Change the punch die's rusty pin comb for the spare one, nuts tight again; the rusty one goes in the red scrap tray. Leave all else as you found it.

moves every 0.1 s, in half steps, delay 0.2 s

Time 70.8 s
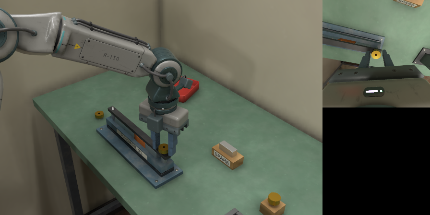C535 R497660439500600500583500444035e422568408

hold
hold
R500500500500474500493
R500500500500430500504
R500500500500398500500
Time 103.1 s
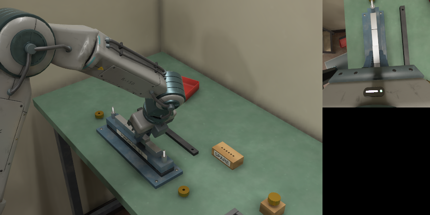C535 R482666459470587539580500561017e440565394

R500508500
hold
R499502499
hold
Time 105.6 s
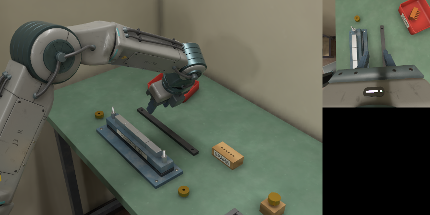C535 R494657483466584543579501561042e451578407

R504528507
R500514500
hold
hold
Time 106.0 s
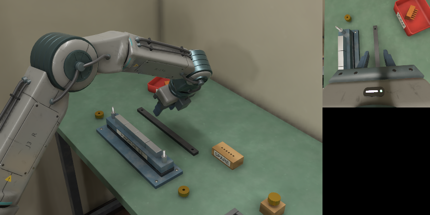C535 R497664487466583544579500561042e453583410

hold
R500516500
R500536500
R500554500
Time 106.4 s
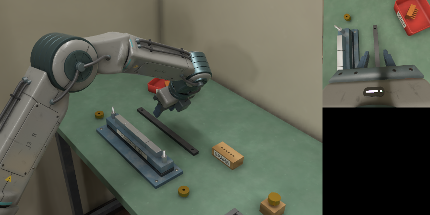C535 R497666487466583544579500561042e453583410

R500560500500502500500
R500552500
R500536500
R499518499
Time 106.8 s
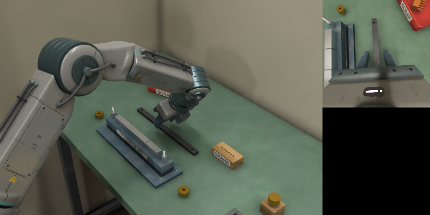C535 R497677487467583544580500560042e456587412

hold
R500500500
hold
R500500500500500500460
R500500500500500500460
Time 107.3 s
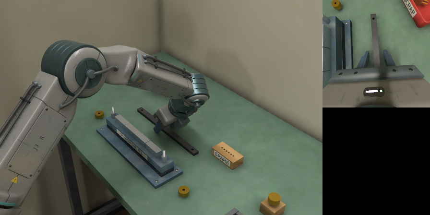C535 R496679487467583545580500560042e456588413

R500500500500500500460
hold
R500496500
R500482500
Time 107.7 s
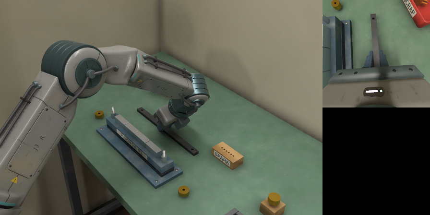C535 R496679487467583545580500560017e456588413

R500460500
R500430500
R500408497
R493402490
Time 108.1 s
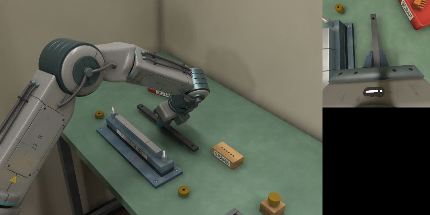C535 R496669487467583544580500560017e455585411

R480410477
R459438456
R443466436501498501500e450440454
R436486429e450444451
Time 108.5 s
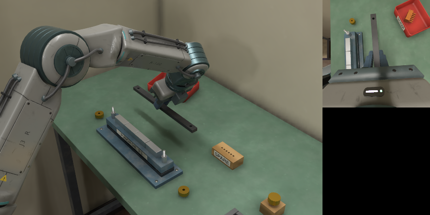C535 R491654481467583545580500560017e448575404

R440496433
R450502446
R462508459
R479514476
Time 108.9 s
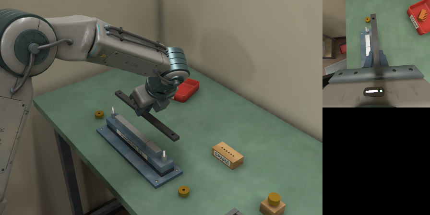C535 R480653469466583545580500560017e439564394

R490520487
R496514496
R499504499
hold
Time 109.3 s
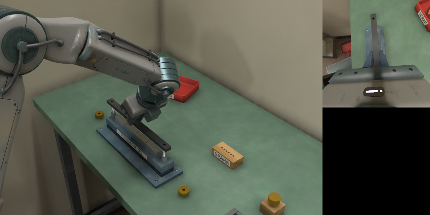C535 R477657465466583545579500561017e438563392

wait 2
R500502500
R500508500
R500510500
R501508499
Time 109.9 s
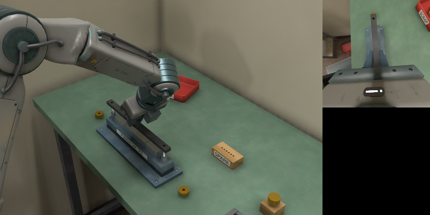C535 R477658465466583545579500561017e438563393

R500508500
R500510500
R500510500
R500510500
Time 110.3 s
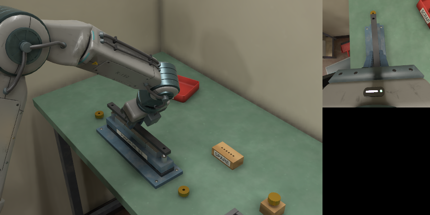C535 R477660466466583545580500561017e439564394

R501508499
R500508497
hold
R500500500
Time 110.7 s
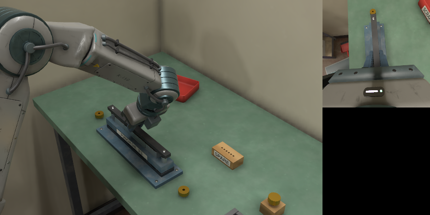C535 R477663465466583545579500561017e439565394

hold
hold
R500500500500500500525
hold
hold
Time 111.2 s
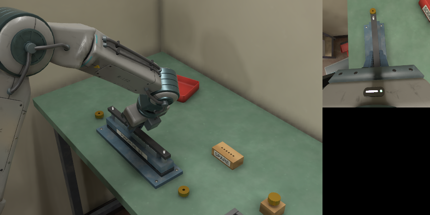C535 R477663466466583545579500561029e439565394

hold
R500498497
R501480496501496499500
R506460492504488493500
R519450473507464476500
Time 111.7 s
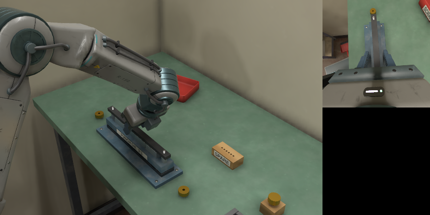C535 R477660465466583545578499562042e439564394

R534456452506440460500
R550474431503420449500
R560494416501408446500
R565502409496402448500
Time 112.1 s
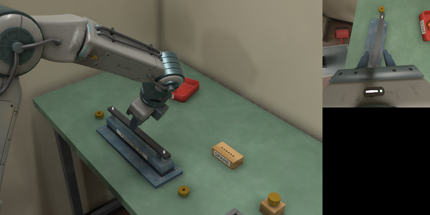C535 R485653454474591534538478590042e437561388

R566502407492400452500
R566502407489396457500
R567506409486394463500
R560516419483394469500
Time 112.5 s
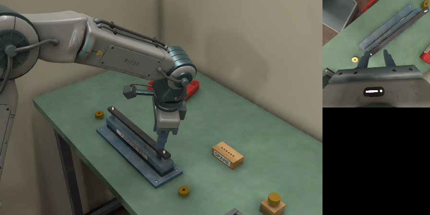C535 R497653437487598516470480593042e438559383

R547528431482394476500
R532546455487402484500
R517558478494416494500
R506554492500436500500
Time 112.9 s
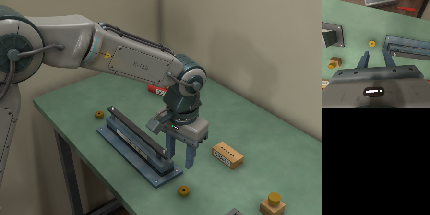C535 R508661422500600500409500540042e441560381

R500538497500456500500
R499520499500478500500
R499508501500492500500
hold
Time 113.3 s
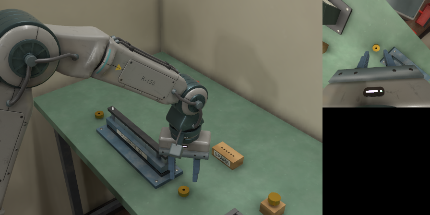C535 R509668421500600500401500514042e446562382

hold
R500514500
R503530500
R501544501
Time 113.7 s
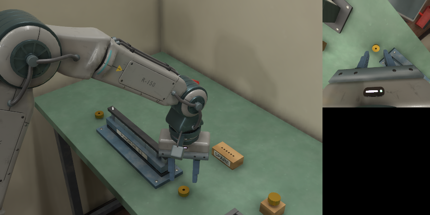C535 R509669421500600500401500514042e446562382

R500548500
R500542500
R500530500
R500516500
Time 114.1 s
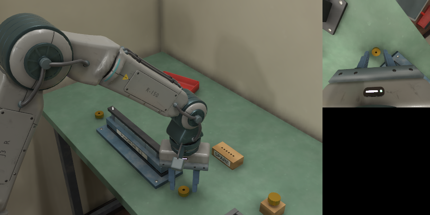C535 R509679421500600500401500514042e450565385

hold
hold
hold
R499500499500500500479
hold
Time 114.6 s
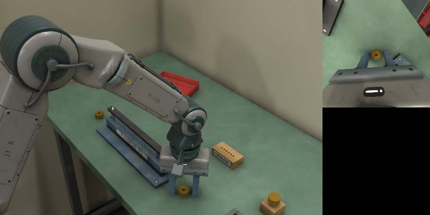C535 R509680421500600500401500514042e451566386

hold
hold
R500490500500490500500
R501476501500474500493
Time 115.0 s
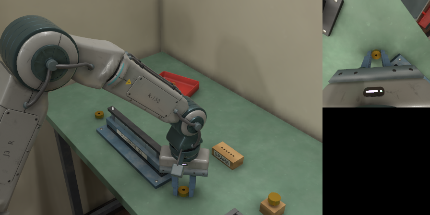C535 R509680421500600500401500513027e451566386

R501454501500448500504
R500432500501424501500
R499420501501406501500
R497418506501398501500
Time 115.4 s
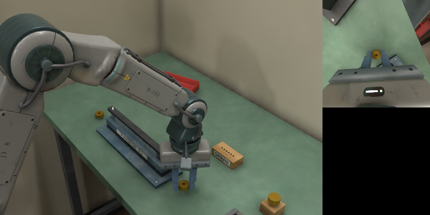C535 R509671421500600500402500479027e449563381

R490430518500396500500
R480448531500394500500
R468468545501396501500
R461484558501400501500
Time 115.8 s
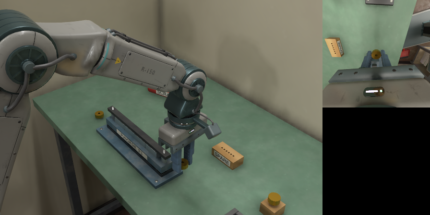C535 R506656426500600500452500412027e445560375

R461496558501412501500
R466504548501430499500
R478512532503452500500e500504514
R487518518501474501500
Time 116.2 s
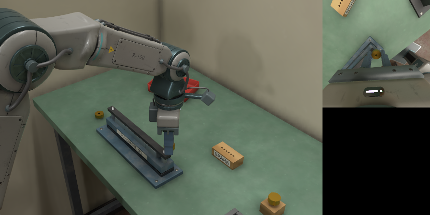C535 R498655437500600500508500400027e445560377

R494520508
hold
hold
hold
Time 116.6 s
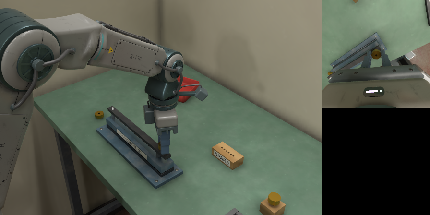C535 R497658439499600500516500401027e446561379

R500502500
R500506500
R500510500
R500510500
R500508500
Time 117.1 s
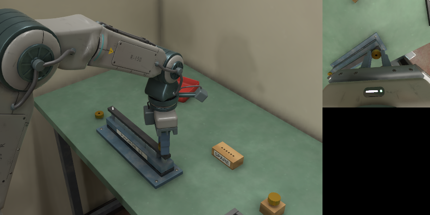C535 R497659439499600500515500401027e446561379

R500504500499498499500
hold
R500502500500500500500
hold
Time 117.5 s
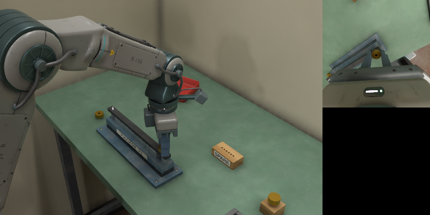C535 R497660439500600500516500401027e446561379

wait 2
R500502500500508500500
R500502500500546500500
R500502500500588500500
R500502500499610499500
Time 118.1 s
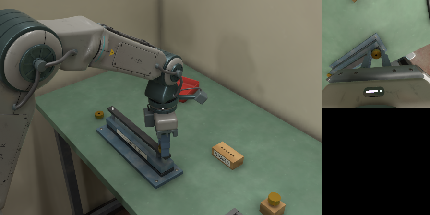C535 R497660439500600500503500400027e446561380

R500502500499616499500
R500502500499616499500
R500502500499616499500
R500502500499616499500
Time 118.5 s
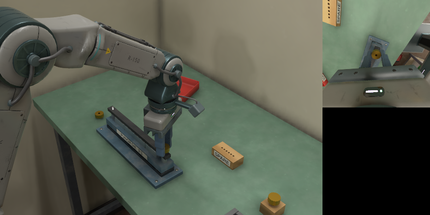C535 R497660439500600500430500429027e443561382

R500502500500616500500
R500502500500616500500
R500500500500616500500
R500500500500616500500
